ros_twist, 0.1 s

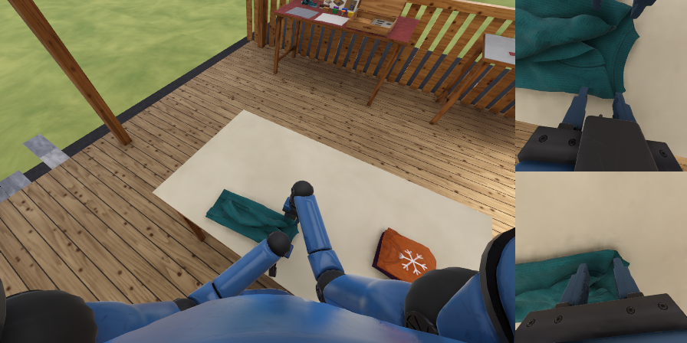R 449 -173 48, -7 5 -100, -51 -86 0, 40. L 330 -105 49, 21 -12 -97, -51 -86 0, 43. Base. Head -3 54. Camera 103 -4 911, 58 -3 -81, -5 -100 0

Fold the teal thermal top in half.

right_twist: {linear: {x: -0.008, y: 0.003, z: -0.081}, angular: {x: 0.00, y: 0.00, z: 0.00}}
right_gripper: {position: 0.040}
left_twist: {linear: {x: 0.014, y: -0.012, z: -0.078}, angular: {x: 0.00, y: -0.08, z: 0.00}}
left_gripper: {position: 0.043}
cmd_vel: {linear: {x: 0.000, y: 0.000}, angular: {z: 0.00}}
head: {pan: 0.00, tilt: 0.00}
